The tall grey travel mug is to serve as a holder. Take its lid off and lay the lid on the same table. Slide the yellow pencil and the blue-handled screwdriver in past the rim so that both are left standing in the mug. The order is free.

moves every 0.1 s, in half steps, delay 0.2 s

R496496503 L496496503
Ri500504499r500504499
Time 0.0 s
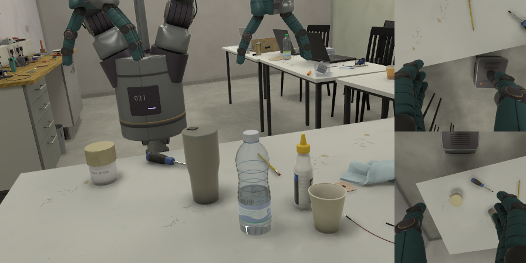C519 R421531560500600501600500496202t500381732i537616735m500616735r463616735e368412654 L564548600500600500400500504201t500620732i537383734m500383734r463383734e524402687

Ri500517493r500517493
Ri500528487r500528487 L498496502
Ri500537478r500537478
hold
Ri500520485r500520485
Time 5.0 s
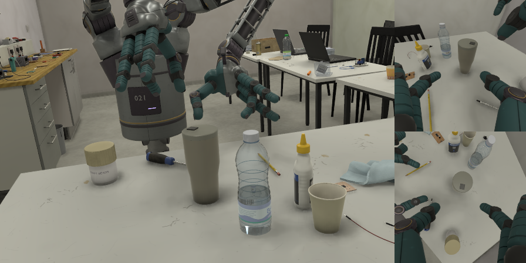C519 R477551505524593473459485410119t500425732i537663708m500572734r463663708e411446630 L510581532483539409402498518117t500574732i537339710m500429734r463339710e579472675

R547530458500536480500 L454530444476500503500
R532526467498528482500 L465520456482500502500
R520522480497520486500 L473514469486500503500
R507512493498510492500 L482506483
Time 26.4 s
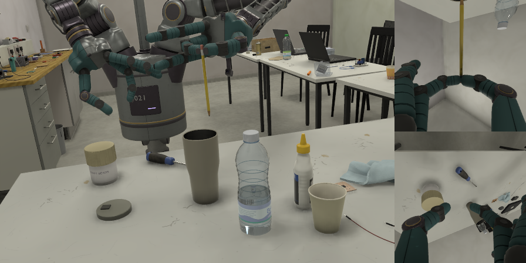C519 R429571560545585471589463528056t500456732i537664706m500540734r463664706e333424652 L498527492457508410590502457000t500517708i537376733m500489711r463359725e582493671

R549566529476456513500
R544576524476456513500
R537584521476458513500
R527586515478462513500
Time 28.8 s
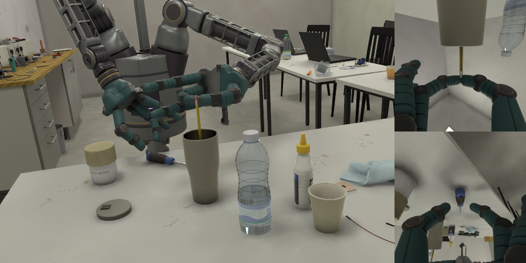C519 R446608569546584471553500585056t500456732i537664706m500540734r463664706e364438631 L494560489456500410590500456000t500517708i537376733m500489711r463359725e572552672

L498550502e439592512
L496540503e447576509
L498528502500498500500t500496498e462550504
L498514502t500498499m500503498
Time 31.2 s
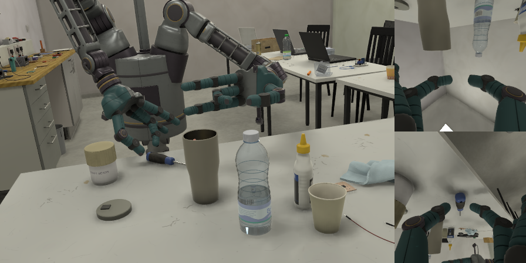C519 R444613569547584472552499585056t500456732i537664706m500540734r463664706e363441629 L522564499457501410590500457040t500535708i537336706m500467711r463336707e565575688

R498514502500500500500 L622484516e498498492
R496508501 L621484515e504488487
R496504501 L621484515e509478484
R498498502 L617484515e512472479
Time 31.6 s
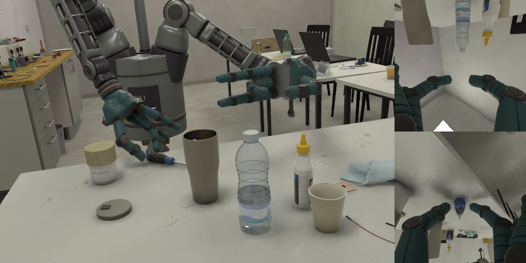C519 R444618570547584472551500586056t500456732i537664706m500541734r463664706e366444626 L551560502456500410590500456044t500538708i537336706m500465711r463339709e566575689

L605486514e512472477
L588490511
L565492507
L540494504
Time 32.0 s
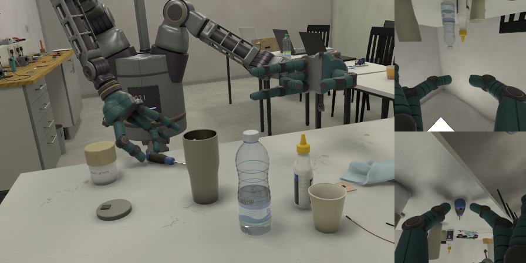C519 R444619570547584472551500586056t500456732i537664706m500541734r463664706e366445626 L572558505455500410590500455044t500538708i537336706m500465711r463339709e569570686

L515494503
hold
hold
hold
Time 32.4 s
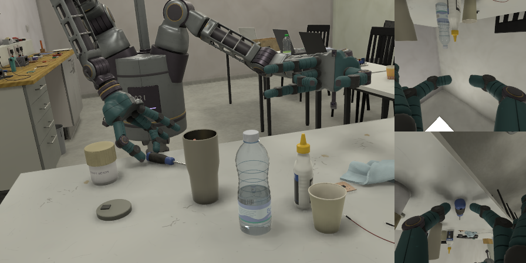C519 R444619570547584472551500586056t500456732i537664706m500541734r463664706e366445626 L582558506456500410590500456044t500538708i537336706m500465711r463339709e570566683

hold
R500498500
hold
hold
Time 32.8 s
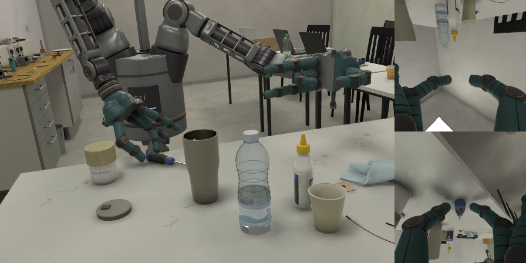C519 R444619570547584472551500586056t500456732i537664706m500541734r463664706e366445626 L582558506457500410590500457044t500538708i537336706m500465711r463339709e570566684

hold
R498498502
R498502502 L498494502
R498506502 L498494502
R498506502
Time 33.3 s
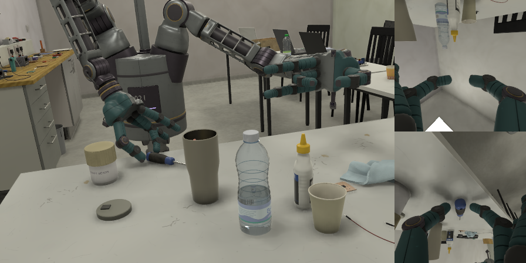C519 R445619569547584472551500586056t500456732i537664706m500540734r463664706e366445626 L582558506457500410590500457044t500538708i537336706m500465711r463339709e570566684

R498506502
R498508502
R498508502
R498508502
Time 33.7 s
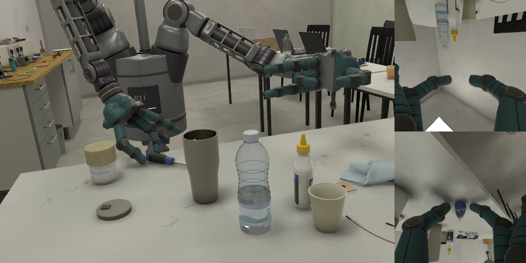C519 R445621569547584472551500586056t500456732i537664706m500541734r463664706e367446625 L582558506457500410590500457044t500538708i537336706m500465711r463339709e570566684

R498506502
R499496504
hold
hold
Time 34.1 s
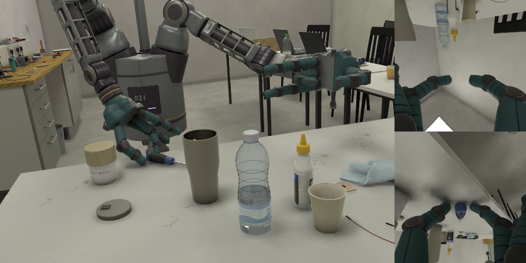C519 R444623569547584472551500586055t500457732i537664706m500540734r463664706e368447624 L582558506457500410590500457044t500538708i537336706m500465711r463339709e570566684

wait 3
Rt500504500m500497500
Rt500505500m500496500
Rm500496500
Rt500505500m500496500
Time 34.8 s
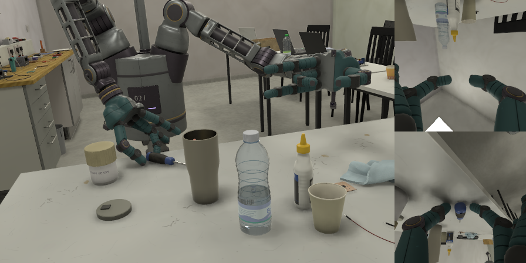C519 R444622569547584472551500586053t500458732i537664706m500539734r463664706e368447624 L582558506457500410590500457044t500538708i537336706m500465711r463339709e570566684

Rt500505500m500496500
Rt500505500m500496500
Rt500505500m500496500
Rt500505500m500496500
Rt500505500m500496500
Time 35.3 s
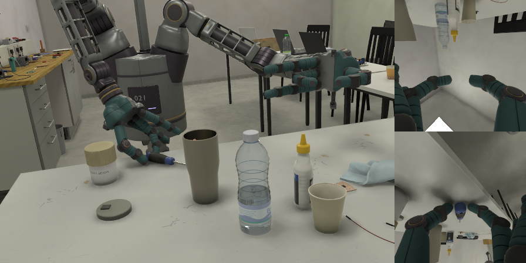C519 R445622569547584472551500586041t500464732i537664706m500534734r463664706e368447624 L582558506457500410590500457044t500538708i537336706m500465711r463339709e570566684

Rt500505500m500496500
Rt500504500m500496500
Rt500504500m500496500
Rt500504500m500496500
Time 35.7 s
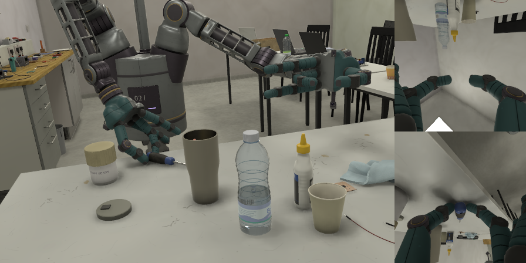C519 R445622569547584472551500586033t500469732i537664706m500530734r463664706e368447624 L582558506457500410590500457044t500538708i537336706m500465711r463339709e570566684

Rt500504500m500496500
Rt500504499i500498502m500493498r500498502
Rt500513495i500493506m500480492r500491508
Rt500518492i500490508m500471487r500490508
Rt500513495i500490508m500481493r500490508
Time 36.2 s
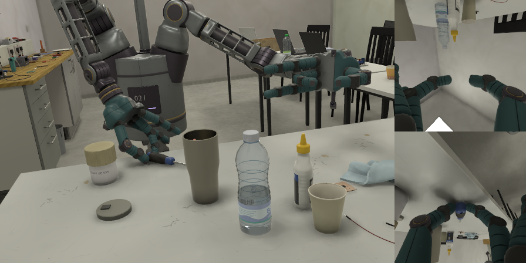C519 R444622569547584472551500586025t500473732i537664706m500526735r463664706e368447624 L582558506457500410590500457044t500538708i537336706m500465711r463339709e570566684

R498494502t500509497i500490508m500487496r500490508
R498488502t500508497i500490507r500490507
R498476502i500489507r500489507
R498462502i500489507r500489507
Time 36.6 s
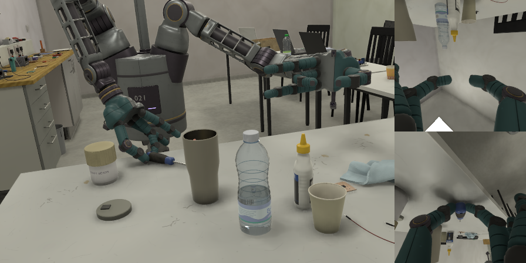C519 R444622569547584472551500586022t500474731i537651717m500525734r463651717e368447624 L582558506457500410590500457044t500538708i537336706m500465711r463339709e570566684

R498448502i500489507r500489507
R496438503t500509497i500489506m500486495r500489506
R498438502t500512495i500489506m500482493r500490505
R498448502t500514495i500489506m500479492r500493503
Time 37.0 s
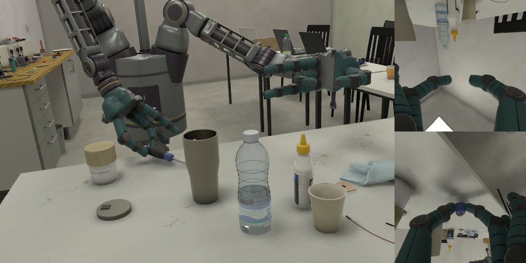C519 R444614569547584472551500586022t500474731i537638725m500525734r463637726e366442627 L582558506457500410590500457044t500538708i537336706m500465711r463339709e570566684

R498464502t500516494i500491504m500475490r500493503
R498482502t500518493m500472488r500494503
Rt500521491m500469486
Rm500468486
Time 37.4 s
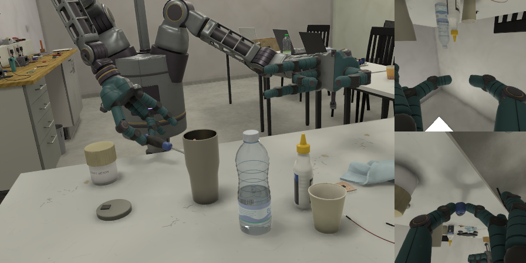C519 R444605569546584472551500586022t500474731i537625732m500524734r463628731e360436632 L582558506457500410590500457044t500538708i537336706m500465711r463339709e570566684

Rt500522491m500467486
R498490502500502498500
R498472502503508495500
R500450498509514492500
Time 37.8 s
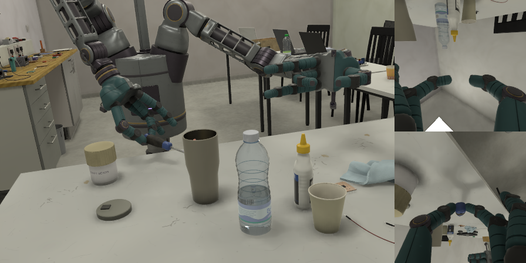C519 R444605569547584472551500586021t500475731i537624732m500524733r463624732e358437632 L582558506457500410590500457044t500538708i537336706m500465711r463339709e570566684

R503428493514524487500
R505414487519530484500
R513408481523534481500
R513408475525538481500
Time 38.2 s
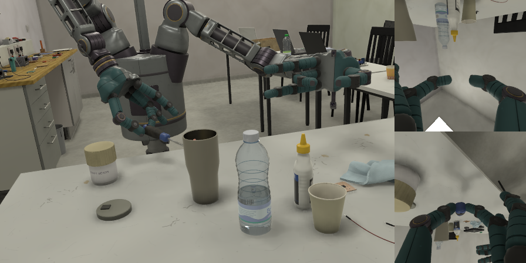C519 R445596568548583472560493580021t500475731i537624732m500524733r463624732e351434636 L582558506457500410590500457044t500538708i537336706m500465711r463339709e570566684

R516412470524540479500
R521416471526540478500
R518420468526540478500
R520424465526538478500
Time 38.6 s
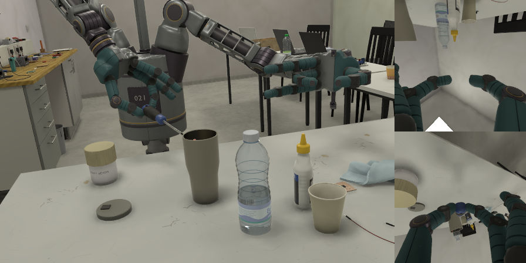C519 R448576562550582472579470553021t500475731i537624732m500524733r463624732e340432642 L582558506457500410590500457044t500538708i537336706m500465711r463339709e570566684

R519428464526538478500
R519432464528540478500
R523432463528540478500
R523434461527540480500
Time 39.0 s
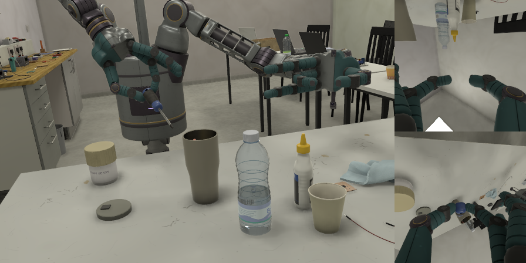C519 R453560554554580474584450520021t500475731i537624732m500524733r463624732e338430644 L582558506457500410590500457044t500538708i537336706m500465711r463339709e570566684

R523436461527540480500
R522438459529540480500
R524442456529538480500
R525442454529538480500
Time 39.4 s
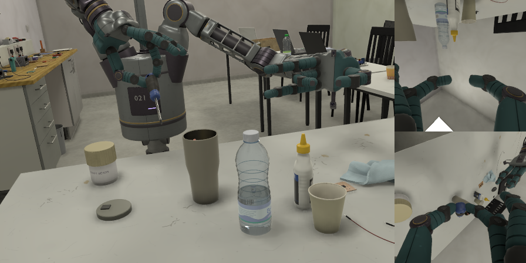C519 R458547546557578474577438482021t500475731i537624732m500524733r463624732e341429644 L582558506457500410590500457044t500538708i537336706m500465711r463339709e570566684

R528444456529538480500
R527446454529538480500
R527448452529538480500
R529448449529538480500
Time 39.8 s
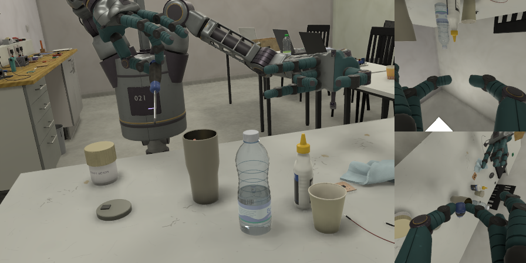C519 R464536536560576476558438448021t500475731i537624732m500524733r463624732e347429641 L582558506457500410590500457044t500538708i537336706m500465711r463339709e570566684

R530452447529538482500
R532454445529538482500
R535456442529538480500
R535460440529538480500
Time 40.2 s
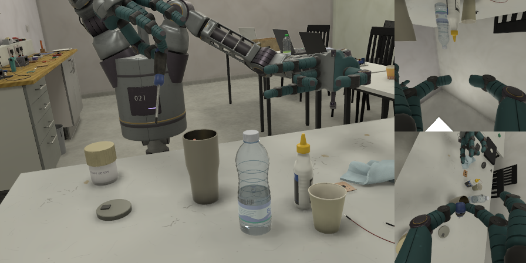C519 R470528526563574477535446424021t500475731i537624732m500524733r463624732e356430637 L582558506457500410590500457044t500538708i537336706m500465711r463339709e570566684

R536464438529538482500
R540468433529536482500
R543474428529536482500
R542484426529534482500
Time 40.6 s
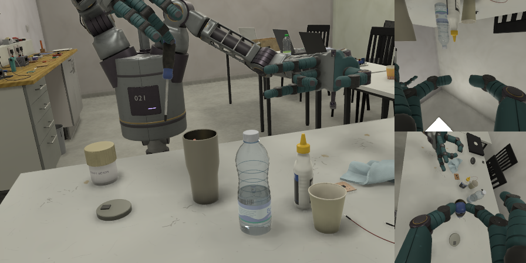C519 R479519511566572477502468405021t500475731i537624732m500524733r463624732e369436631 L582558506457500410590500457044t500538708i537336706m500465711r463339709e570566684

R540494433523530483500
R535502442518526486500
R524506458512520489500
R515510475508516490500
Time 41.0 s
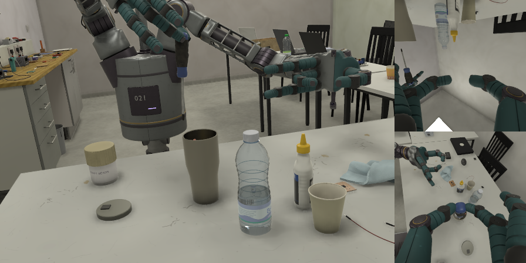C519 R488517496568570479478492403021t500475731i537624732m500524733r463624732e386453621 L582558505457500410590500457044t500538708i537336706m500465711r463339709e570566685

R506506489
R498500498
L496494503
R495496505
